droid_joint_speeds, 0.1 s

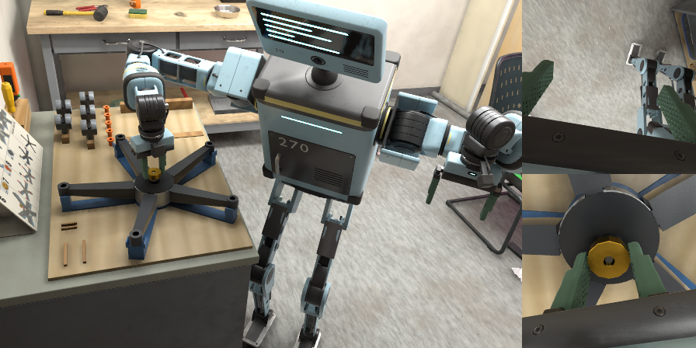R joints 65 94 -39 135 -87 88 166, 321 -397 106, 0 0 -100, -83 55 0, 40. L joints 157 87 -95 129 -63 116 -131, 297 398 275, 0 0 -100, 0 -100 0, 110. Torso joints 422. Base. Camera 1276 240 930, -77 -25 -58, -37 92 9

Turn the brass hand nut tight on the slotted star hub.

[0.00, 0.00, 0.00, 0.00, 0.00, 0.00, 0.00, 0.50, 0.00, 0.00, 0.00, 0.00, 0.00, 0.00, 0.00, 0.00, 0.000, 0.000, 0.000, 0.00]
